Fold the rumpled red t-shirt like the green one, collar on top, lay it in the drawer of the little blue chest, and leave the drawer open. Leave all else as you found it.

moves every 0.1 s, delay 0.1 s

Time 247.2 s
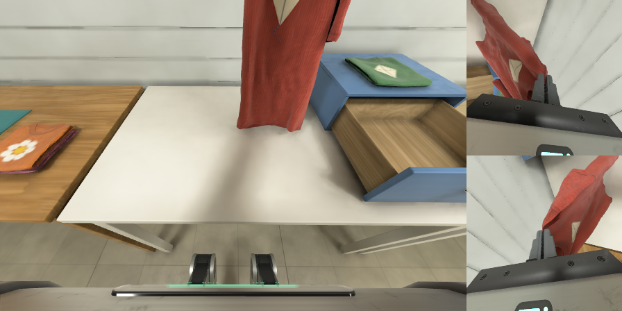C552 R551483368482571569481566427002e595488284 L511484368520571568484434573004e450481294 E500552

hold
hold
hold
hold
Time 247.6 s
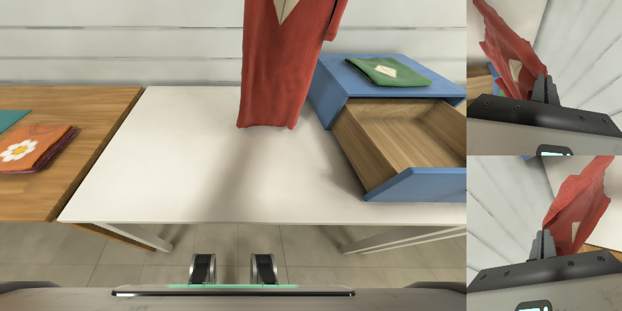C552 R551483368482571569481566427002e595488284 L511484368520571568484434573004e450481294 E500552

hold
hold
hold
hold
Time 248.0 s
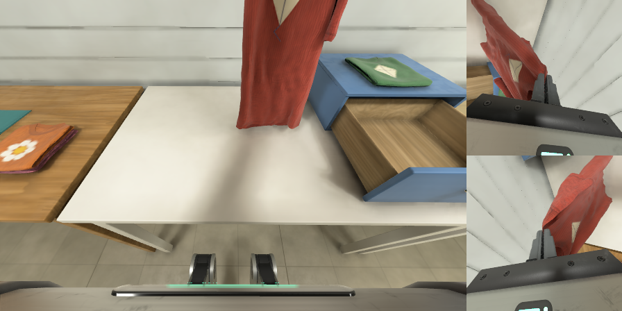C552 R551483368482571569481566427002e595488284 L511484368520571568484434573004e450481294 E500552

hold
hold
hold
hold
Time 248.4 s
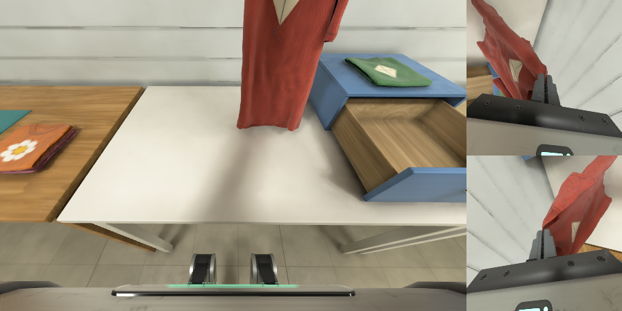C552 R551483368482571569481566427002e595488284 L511484368520571568484434573004e450481294 E500552

hold
hold
hold
hold
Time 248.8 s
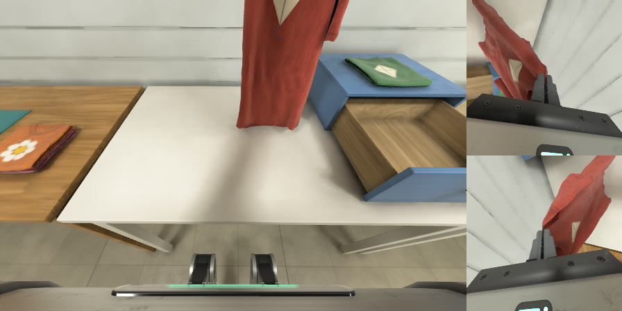C552 R551483368482571569481566427002e595488284 L511484368520571568484434573004e450481294 E500552

hold
hold
hold
hold
hold
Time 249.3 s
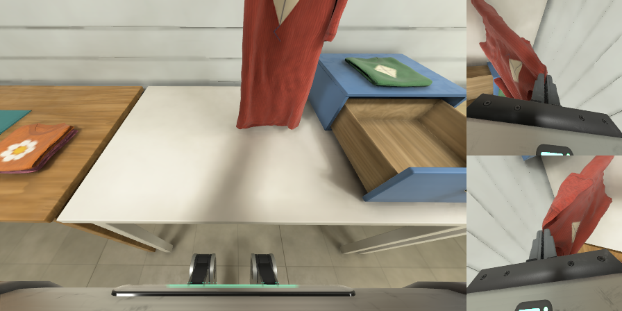C552 R551483368482571569481566427002e595488284 L511484368520571568484434573004e450481294 E500552

hold
hold
hold
hold
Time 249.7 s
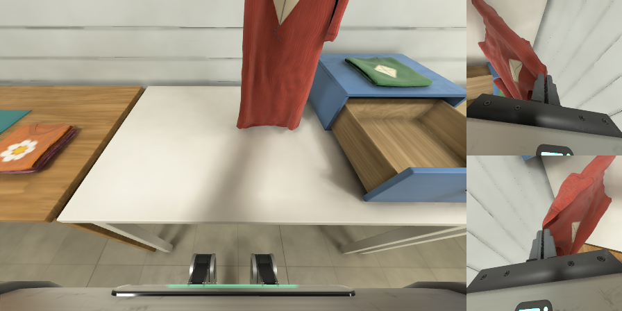C552 R551483368482571569481566427002e595488284 L511484368520571568484434573004e450481294 E500552

hold
hold
hold
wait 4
Re502499500 Le498496500
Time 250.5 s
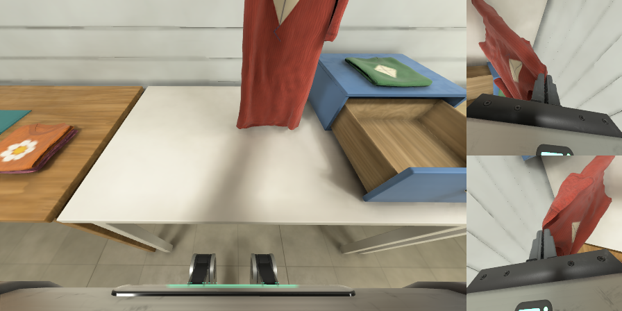C552 R551483368482571569481566427002e595488284 L511484368520571568484434573004e450481294 E500552

R500501500e504497500 Le495494502
Re506495500 L500500500e493493503
Re507494500 Le492492504
Re508493499 Le491490505
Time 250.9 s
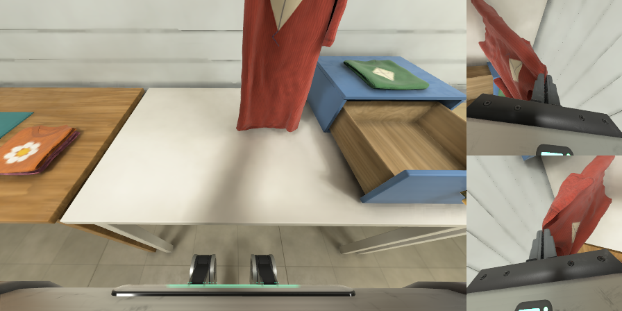C552 R551487368482571569481566427002e597490284 L511487368520571568484434573004e449482294 E500552

Re509491499 Le490489505
Re509490499 Le490488505
Re508490499 Le490487505
Re508490499 Le491487505
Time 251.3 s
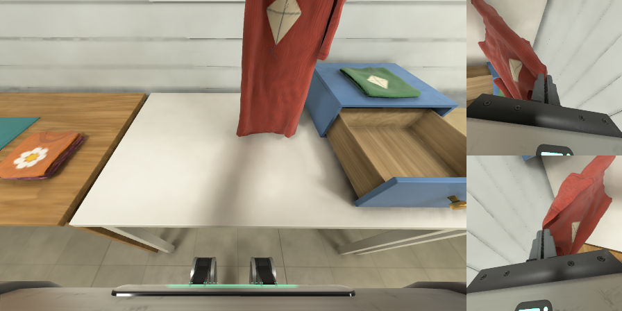C552 R551494368482571569481566427002e600494283 L511494368520570568484434573004e444485296 E500552

Re508490499 Le491487505
Re508489499 Le492487505
Re507488498 Le493487504
Re506489498 Le493487504
